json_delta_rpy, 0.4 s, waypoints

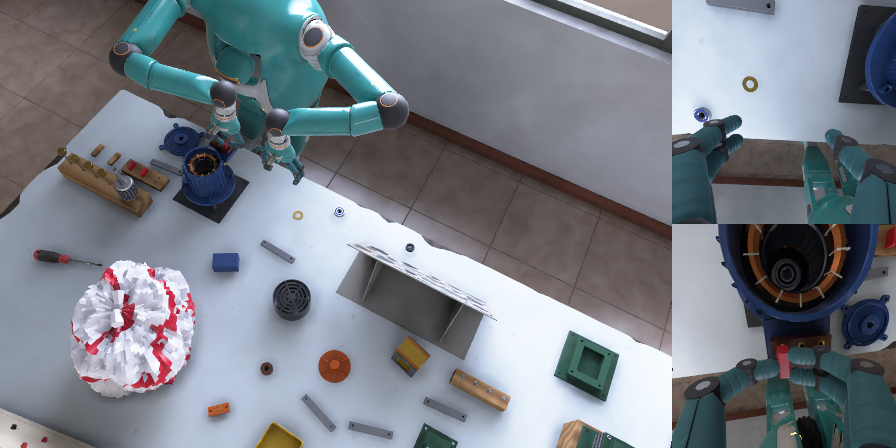R 327 76 163, 2 -10 -99, -1 -99 10, 8, tips 0 -12 129, 12 12 130, -12 13 130. L 320 269 152, 1 -1 -100, 4 -100 1, 91, tips 0 55 145, 12 -54 146, -12 -54 147. Base. Camera 1034 816 1529, -41 -20 -89, -50 86 4

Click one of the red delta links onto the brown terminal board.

{"right": {"position": {"x": 0.1, "y": -1.6, "z": -9.1}, "rotation": {"roll": -0.1, "pitch": 0.0, "yaw": 0.0}, "grip": 0.00, "thumb": {"thumb_x": 0.0, "thumb_y": 16.0, "thumb_z": -11.0}, "index": {"index_x": 0.0, "index_y": -15.0, "index_z": -8.0}, "middle": {"middle_x": 0.0, "middle_y": -14.0, "middle_z": -8.0}}, "left": {"position": {"x": 0.4, "y": 0.3, "z": -0.3}, "grip": 0.73, "thumb": {"thumb_x": 0.0, "thumb_y": 0.2, "thumb_z": 0.0}, "index": {"index_x": 0.0, "index_y": -0.4, "index_z": 0.0}, "middle": {"middle_x": 0.0, "middle_y": -0.4, "middle_z": 0.0}}, "base": {"forward": 0.0, "left": -0.1, "turn_left": 0.0}}
